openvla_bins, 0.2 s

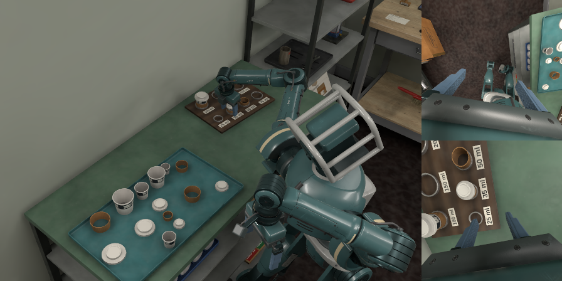R 83 -137 2111, 12 61 78, 73 48 -49, 60. L 127 265 1188, -2 74 67, -44 -61 66, 110. Base. Camera 1422, 2 -74 -67

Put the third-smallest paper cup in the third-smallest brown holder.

112 151 102 128 128 128 139 128 128 128 128 128 128 255 128 128 128
